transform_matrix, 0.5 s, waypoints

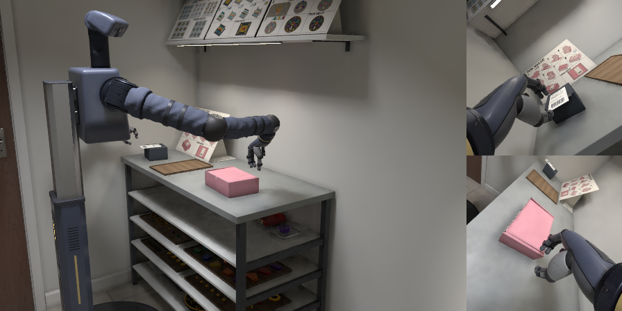R 617 -217 989, 5 0 -100, 5 100 0, 36, tips 15 22 125, 23 73 125, 6 73 125, -10 40 66, -22 39 60. L 346 674 973, 67 -5 -74, -74 5 -67, 35, tips 15 -23 124, 24 -72 125, 6 -72 125, -10 -40 66, -21 -39 60. Base. Camera -323 -1710 1457, 47 85 -23, 87 -49 0
right matrix: -0.998 0.046 0.054 0.617 0.046 0.999 0.000 -0.217 -0.054 0.002 -0.999 0.989; gripper: 0.036; thumb: 0.015 0.022 0.125; index: 0.023 0.073 0.125; middle: 0.006 0.073 0.125; ring: -0.010 0.040 0.066; little: -0.022 0.039 0.060
left matrix: -0.071 -0.738 0.671 0.346 -0.997 0.054 -0.047 0.674 -0.001 -0.672 -0.740 0.973; gripper: 0.035; thumb: 0.015 -0.023 0.124; index: 0.024 -0.072 0.125; middle: 0.006 -0.072 0.125; ring: -0.010 -0.040 0.066; little: -0.021 -0.039 0.060
base: 0.000 0.000 0.000

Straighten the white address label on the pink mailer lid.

right matrix: -0.998 0.046 0.053 0.618 0.046 0.999 0.000 -0.217 -0.053 0.002 -0.999 0.989; thumb: 0.015 0.021 0.125; index: 0.023 0.072 0.125; ring: -0.010 0.040 0.065; little: -0.021 0.039 0.059
left matrix: -0.065 -0.547 0.835 0.375 -0.998 0.035 -0.055 0.669 0.001 -0.836 -0.548 0.933; gripper: 0.025; thumb: 0.015 -0.027 0.125; index: 0.024 -0.068 0.125; middle: 0.006 -0.067 0.124; little: -0.021 -0.040 0.060
base: 0.000 0.000 -0.001
